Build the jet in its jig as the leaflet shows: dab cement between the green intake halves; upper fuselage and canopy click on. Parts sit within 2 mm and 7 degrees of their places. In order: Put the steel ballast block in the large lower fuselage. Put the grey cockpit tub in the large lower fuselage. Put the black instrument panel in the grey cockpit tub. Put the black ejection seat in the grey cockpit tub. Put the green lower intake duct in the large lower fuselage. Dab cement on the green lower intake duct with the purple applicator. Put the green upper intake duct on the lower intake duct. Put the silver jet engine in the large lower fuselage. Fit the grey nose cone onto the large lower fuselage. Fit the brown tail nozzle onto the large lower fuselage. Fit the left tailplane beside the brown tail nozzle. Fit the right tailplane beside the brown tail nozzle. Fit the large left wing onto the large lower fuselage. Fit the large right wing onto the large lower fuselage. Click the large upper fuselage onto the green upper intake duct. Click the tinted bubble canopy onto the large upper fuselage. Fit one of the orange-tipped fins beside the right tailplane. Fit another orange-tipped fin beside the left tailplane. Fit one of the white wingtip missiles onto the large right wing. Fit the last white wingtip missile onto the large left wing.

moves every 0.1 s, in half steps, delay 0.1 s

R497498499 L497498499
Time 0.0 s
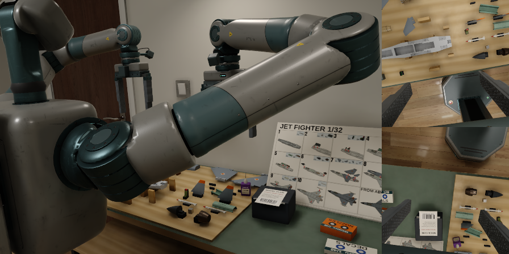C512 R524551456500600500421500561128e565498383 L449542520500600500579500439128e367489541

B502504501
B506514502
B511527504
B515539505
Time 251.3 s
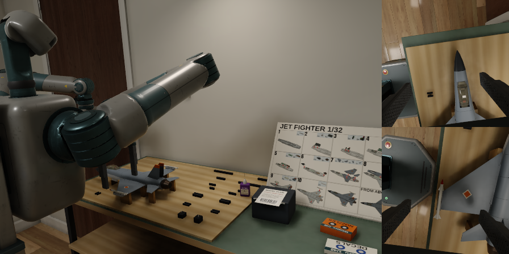C512 R431600514501600500558499582128e509505495 L386585574500600500557500582128e302507581

R566402527e545462432
R558416523e534468444
R540440516500500500500e521478461
R525466507
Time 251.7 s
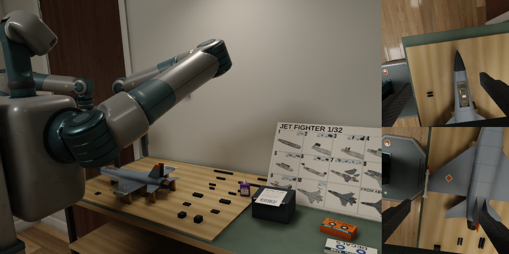C512 R442584519500600500558500582128e517497483 L386585574500600500557500582128e302508581

hold
hold
hold
hold
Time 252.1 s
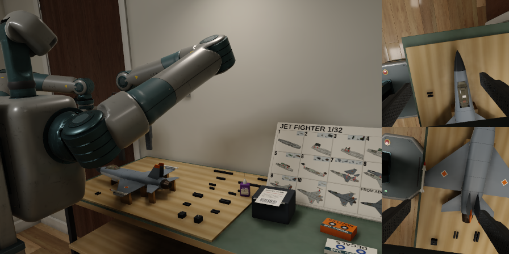C512 R445580520500600500558500582128e518495479 L386585574500600500557500582128e302508581

hold
hold
hold
hold
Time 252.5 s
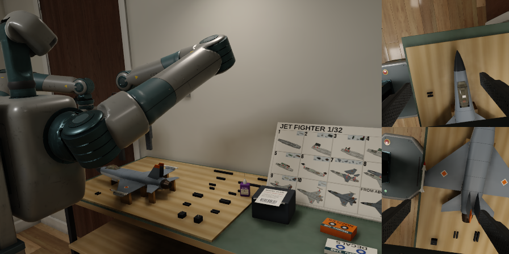C512 R445580520500600500558500582128e518495480 L386585574500600500557500582128e302508581

hold
hold
hold
hold
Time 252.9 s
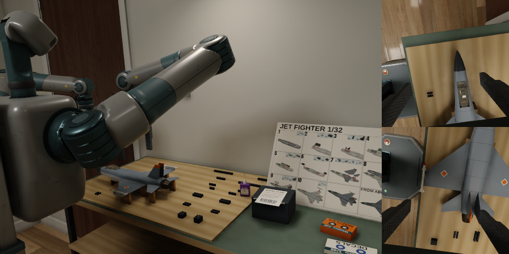C512 R445580520500600500558500582128e518495480 L386585574500600500557500582128e302508581

done
